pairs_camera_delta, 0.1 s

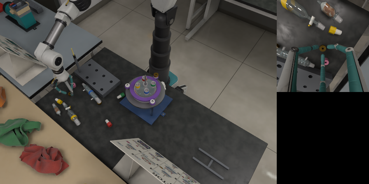R -422 -1 1344, 3 57 82, -68 -60 43, 36, tips 0 -24 200, 21 12 199, -21 12 200. Base. Camera 1130, -2 -57 -82

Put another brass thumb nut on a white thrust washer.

position x=+1 y=+9 z=+12 rotation rx=-0.1 ry=-0.1 rz=+0.0 grip=-1 index index_x=-1 index_y=-1 index_z=+0 middle middle_x=+0 middle_y=+0 middle_z=+0 | base forward=+0 left=+0 turn_left=+0.0
